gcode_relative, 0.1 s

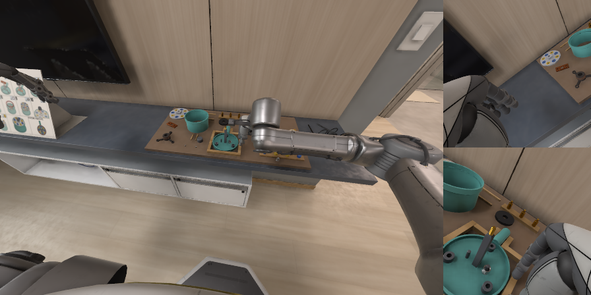R 602 6 62, 2 13 -99, 99 13 3, 12, tips 15 31 134, 17 71 136, 7 47 76, -11 43 69. L 386 553 280, 0 0 -100, -100 0 0, 104, tips 9 10 133, 25 -112 135, 7 -113 135, -11 -113 131. Base. Head 9 45. Camera 134 15 481, 69 11 -71, 15 -99 0

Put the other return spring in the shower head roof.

T1 G91 G1 X-3.6 Y-14.0 Z1.4 A-0.6 B-0.4 C7.6 S12.5
T1 M100 (middle) 0.1 -0.5 1.3
